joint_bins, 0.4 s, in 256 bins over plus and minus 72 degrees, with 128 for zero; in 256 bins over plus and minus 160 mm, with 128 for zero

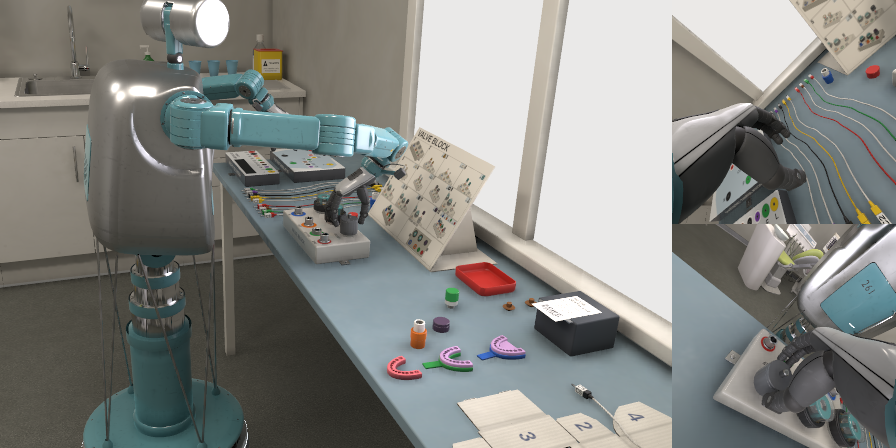R joints 95 21 -105 63 123 -99 -133, 475 -166 90, -1 2 -100, -99 13 1, 53, tips 15 13 124, 24 81 126, 7 81 126. L joints 46 73 -36 132 53 -78 52, 451 310 165, 0 0 -100, -100 0 0, 54, tips 15 -12 124, 24 -81 125, 6 -81 125. Torso joints 282. Base. Camera -183 -1688 716, 35 86 -36, 93 -37 3

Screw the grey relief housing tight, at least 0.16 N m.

130 121 125 131 115 119 99 140 128 128 128 128 128 128 128 128 128 128 128 128 128 128 128 128 143 128 128 128 128 128 128 128 128 128 128 128 128 128
